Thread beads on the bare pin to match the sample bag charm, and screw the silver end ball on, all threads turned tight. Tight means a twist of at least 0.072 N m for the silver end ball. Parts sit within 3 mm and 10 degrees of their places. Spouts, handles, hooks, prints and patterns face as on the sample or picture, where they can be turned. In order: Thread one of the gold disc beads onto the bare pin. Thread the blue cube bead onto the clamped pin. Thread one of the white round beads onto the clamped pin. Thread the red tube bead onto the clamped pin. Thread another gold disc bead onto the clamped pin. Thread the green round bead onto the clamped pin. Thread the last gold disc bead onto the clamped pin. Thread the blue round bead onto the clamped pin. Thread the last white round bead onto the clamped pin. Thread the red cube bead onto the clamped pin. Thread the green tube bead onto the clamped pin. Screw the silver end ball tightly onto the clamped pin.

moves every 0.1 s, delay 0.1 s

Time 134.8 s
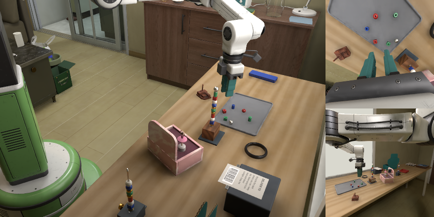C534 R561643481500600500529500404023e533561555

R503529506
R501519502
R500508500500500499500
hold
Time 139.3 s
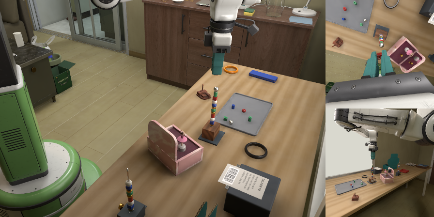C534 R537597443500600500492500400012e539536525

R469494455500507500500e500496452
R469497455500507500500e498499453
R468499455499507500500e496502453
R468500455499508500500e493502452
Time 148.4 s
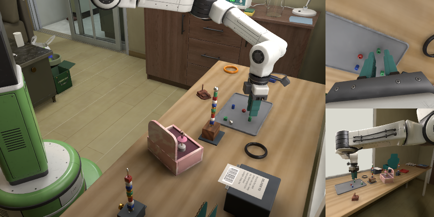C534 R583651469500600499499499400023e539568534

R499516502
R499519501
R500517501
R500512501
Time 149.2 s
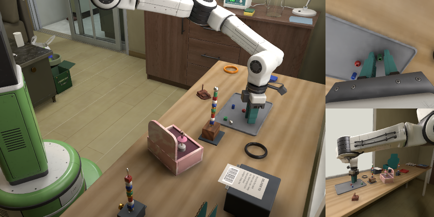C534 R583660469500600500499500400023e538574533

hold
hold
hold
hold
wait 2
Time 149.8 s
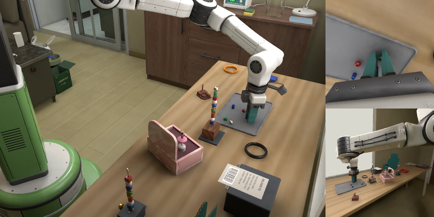C534 R583660469500600500499500400011e538574533

hold
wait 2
R499493500
R499485499e502488502
R497473496e503481503
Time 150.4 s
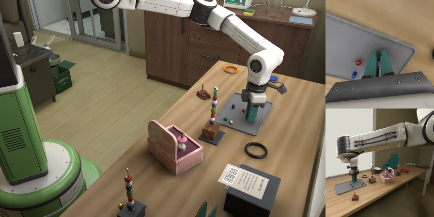C534 R583657469500600499499499400011e538572534

R494464492e503479503
R485461482e504476498
R477463470
R470467463
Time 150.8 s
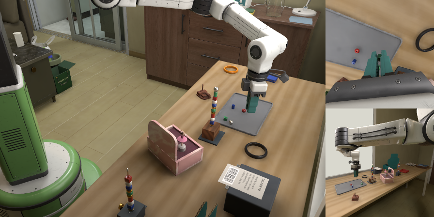C534 R576641460501600499499499400011e540562533

R468470461
R467472461e504484475
R467473460e503483473
R466474460e502485472
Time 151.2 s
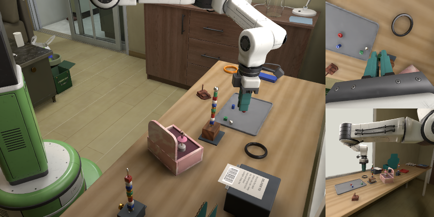C534 R562629443501600500499500400011e541555523

R465475461
R465475461
R464476461e498485467
R463478461e496484465
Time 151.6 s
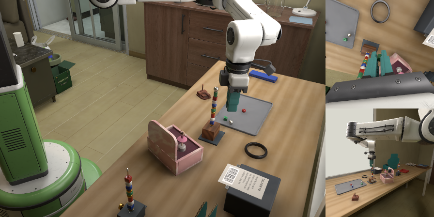C534 R549620429500600500499500400011e541550511

R462478462
R461479462
R460481462e491490461
R459484462e489491460
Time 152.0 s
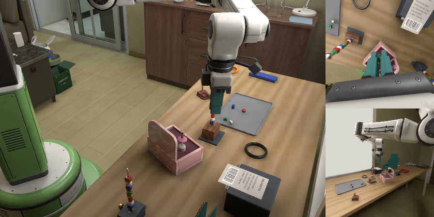C534 R533611413500600500499500400011e538545495

R459485462e487493460
R459488462e484494458
R459490461e481497456
R458492461e479498458
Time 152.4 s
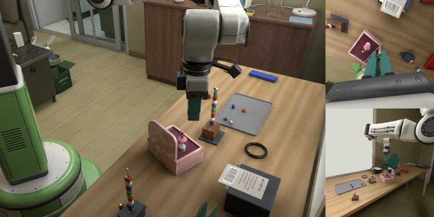C534 R515606397500600500499500400011e531543478

R458494461e476500457
R458496460e472501456
R458498460e469501457
R458499460e465501457
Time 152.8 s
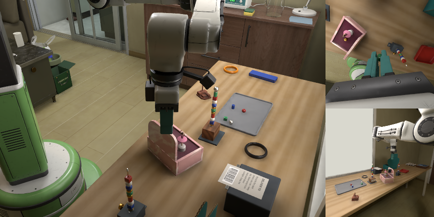C534 R498604380500600500499500400011e520543459

R459501461e463505459
R464508465e465507466
R471513472
R483515483
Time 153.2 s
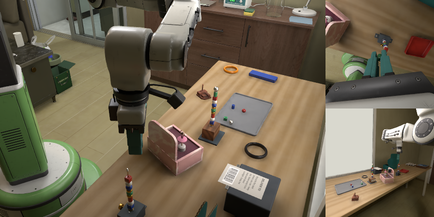C534 R482607365500600500499500400011e505545445

R492514492
R499509498
hold
hold
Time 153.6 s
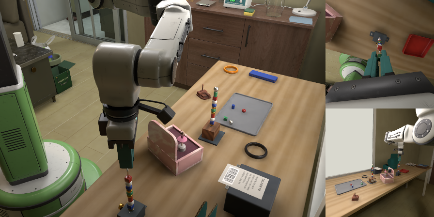C534 R480611363500600500499500400011e503548443

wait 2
R500504500
R500508500
R500510500
R499510500
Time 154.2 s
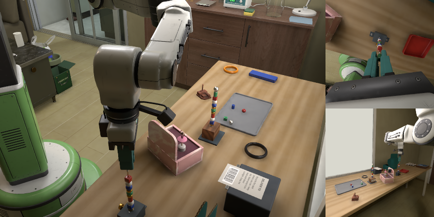C534 R481614363500600500499500400011e503549443

R499512500
R500514500
R500513500
R500511500
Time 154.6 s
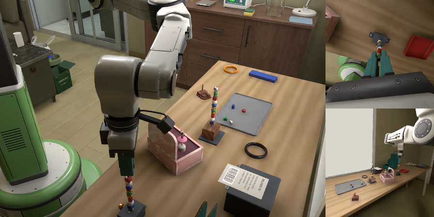C534 R480619363500600500499500400011e503553443

R500507500
hold
hold
hold
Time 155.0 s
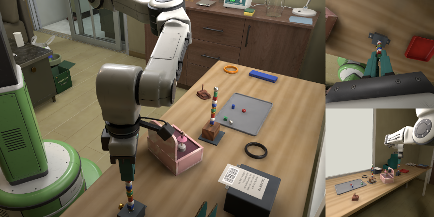C534 R480621363500600500499500400011e503554443

R500499500500500500513
hold
hold
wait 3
R500496500
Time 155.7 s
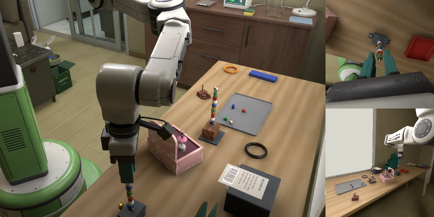C534 R480621363500600500499500400024e503554443

R500490500
R502481502e502488501
R505470505e506481505
R512468511500496500500e513481511
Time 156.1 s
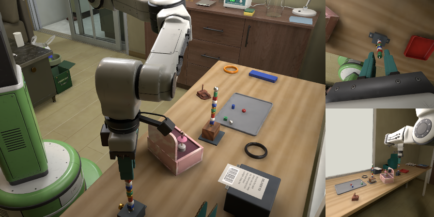C534 R481615364500600500499500400024e504549444

R520476518500488500500e520485517
R530486526501483501500e527488525
R535492530500481501500
R538496533500480500500
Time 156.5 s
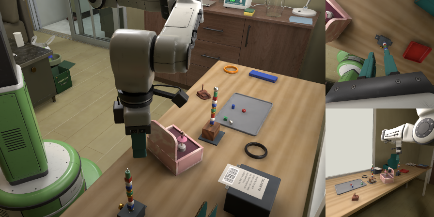C534 R493606374500600499520500402024e515544454

R538498534501480500500
R537498534501480500500e526494536
R537500534500480500500e524494536
R537501534500480500500e522495537
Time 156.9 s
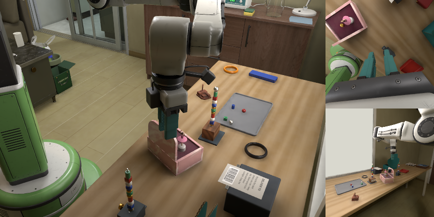C534 R507605386500600500545500410024e526542469

R537502534500481500500e520498537
R537503535501481500500e518500537
R537504535501480500500e516501537
R536506535500480500500e514500537
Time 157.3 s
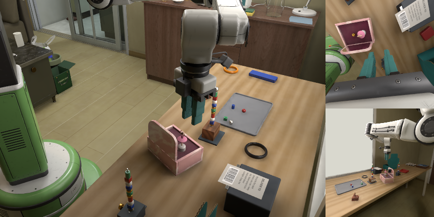C534 R524607403500600500571500429024e534542484

R535507535500481500500e512501537
R535508535500481500500e510501535
R534509535500480500500e508502533
R534511535500480500500e507504533
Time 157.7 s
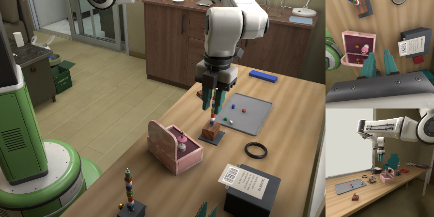C534 R539610417500600499588500452024e539542500

R534512536501480500500e506507532
R533513536500481500500e504505532
R532516535500481500500e503507530
R530516535500480500500e502507528
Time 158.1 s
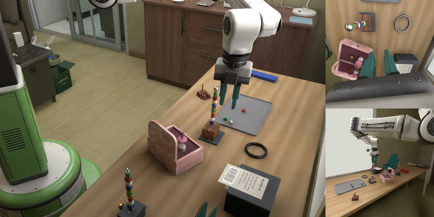C534 R551616431500600500597500476024e541545513

R528517535500480500500
R526519535500480500500
R523520533500480500500
R518522532500481500500e499510522
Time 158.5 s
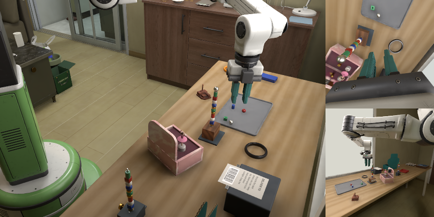C534 R563623445500600500600500505024e541549525

R514524531500481500500e498508522
R508527530500480500500
R501530528501480500500
R495532523501483500500
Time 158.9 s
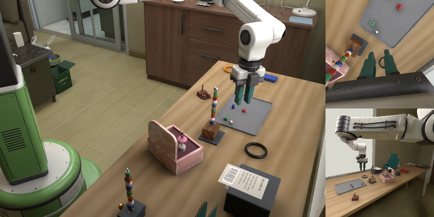C534 R568636460500600500593500537024e540554534

R491535517500486500500
R492531510500491500500e497514509
R495523505
R499513501
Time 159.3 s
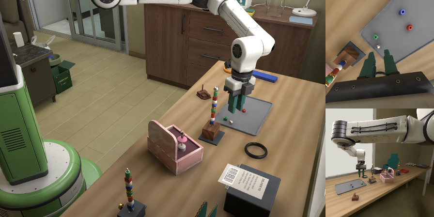C534 R565647464500600500587500549024e539560537

R500506500500500500500
R500500500
hold
hold
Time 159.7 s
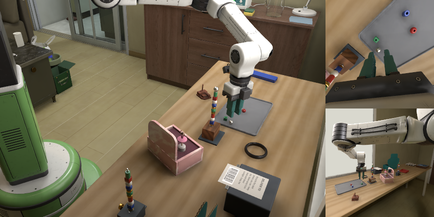C534 R565650465500600500587500549024e539561537

R499503499
R497508499
R497515499
R497519499
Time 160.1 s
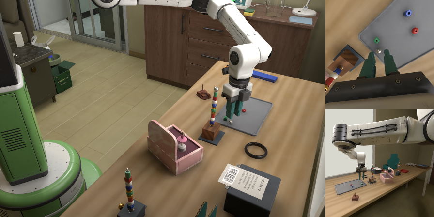C534 R564653464500600500587500549024e539564537

R498517499
R499512500e500506497
R500506500e501499497
Re500500500
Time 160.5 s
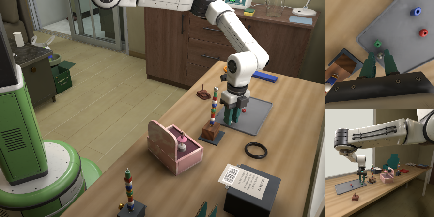C534 R564659464500600500587500549024e539567535

hold
R500500501500500500487
hold
hold
hold
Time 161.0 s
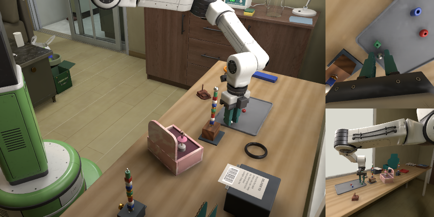C534 R564659464500600500587500549023e538567536

hold
hold
hold
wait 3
R500493500
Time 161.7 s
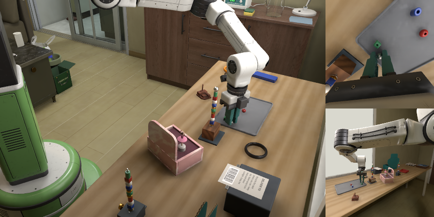C534 R564659464500600500587500549015e538567536

R500485499
R502472499
R504463497500499500500e502476502
R510459490500492500500e503475494
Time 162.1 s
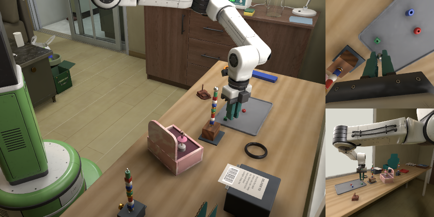C534 R565648464500600500587500550015e539561537

R513462483500485500500e504479485
R509467477500481500500
R501471473500480500500
R493474469500480500500
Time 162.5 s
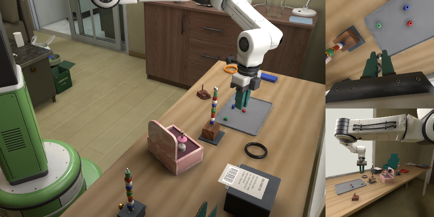C534 R568633453500600500569500572015e540553530

R488476468500480500500
R482478467500480500500e501485476
R479479466500481500500
R475480465500481500500
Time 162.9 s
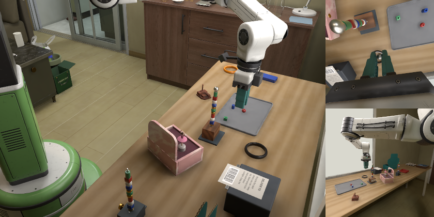C534 R561625441500600500549500587015e541548519

R473481465500480500500
R471481465500480500500e497486471
R469482464500480500500e496487469
R468483464500480500500e495490469
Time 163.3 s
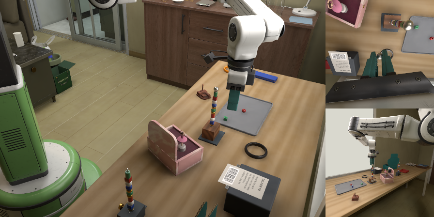C534 R547616424500600500519500598015e540543507

R467484464500480500500e493490467
R467485464500480500500e491489465
R466486464499480500500e490490466
R466488465499480500500
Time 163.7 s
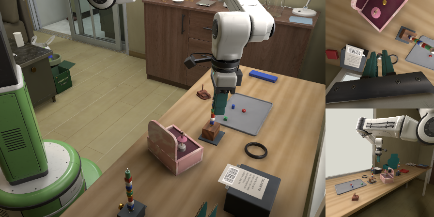C534 R535610411500600500493500600015e536538492

R465489466500480501500
R464490466500481501500
R464491466500481500500e483493464
R463493466500480499500
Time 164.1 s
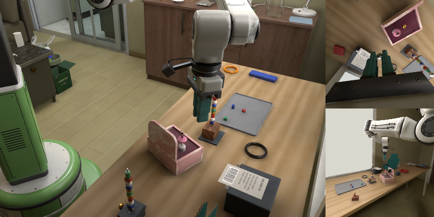C534 R520606397500600500465500594015e530537478

R462493466499480500500
R462494467499480500500
R462495467500480500500e475498465
R461497467500480500500e473499465
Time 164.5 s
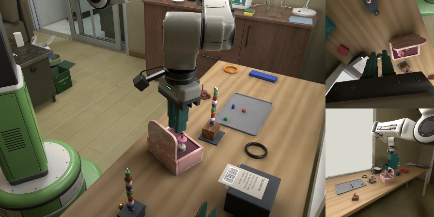C534 R504604383500600500440500580015e521536463

R460497468499480500500e472500466
R460500469499480500500e470501467
R462502470500481500500
R467506474500484500500
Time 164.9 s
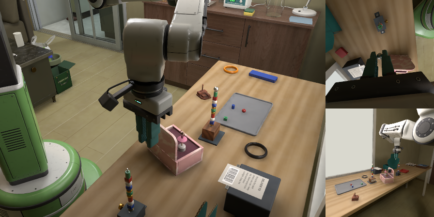C534 R488604369500600500419500559015e508537449

R475510481500487500500
R485513488499492500500
R493513494
R497508498
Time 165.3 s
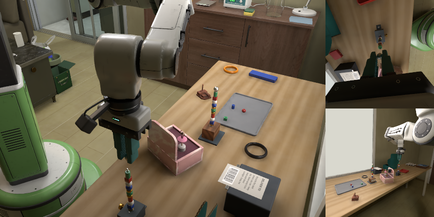C534 R481609364500600500413500548015e502541443

R499503500
hold
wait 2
R500500500
R500502500
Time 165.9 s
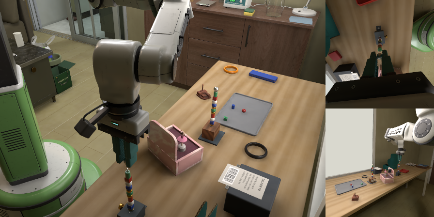C534 R480610363500600499413500549015e502541443

R500504499
R500505499501500500500
R499505500
R499505500
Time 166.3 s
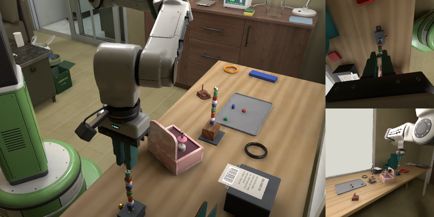C534 R480612363500600500413500549015e501543442

R500504500
R500504500
R500505500
R500505500
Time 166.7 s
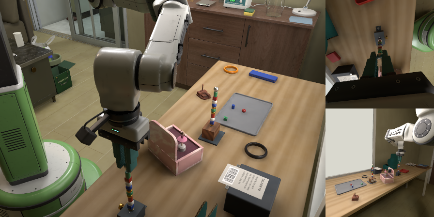C534 R480614363500600500413500549015e501544442

R500505500
R500505500
R500500500
hold
